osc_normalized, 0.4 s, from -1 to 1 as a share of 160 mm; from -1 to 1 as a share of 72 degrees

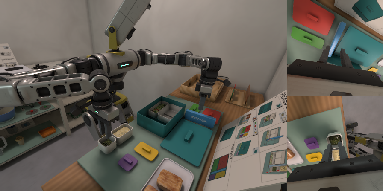R 276 -293 95, 0 0 -100, -100 2 0, 20. L 517 115 120, 0 0 -100, 21 -98 0, 34. Base. Camera 607 -533 449, -51 74 -44, 81 58 4

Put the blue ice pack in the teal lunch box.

[0.000, 0.000, 0.000, 0.000, 0.000, 0.000, 0.63, 0.045, 0.020, -0.061, 0.000, -0.003, -0.107, 0.38, 0.000, 0.000, 0.000]
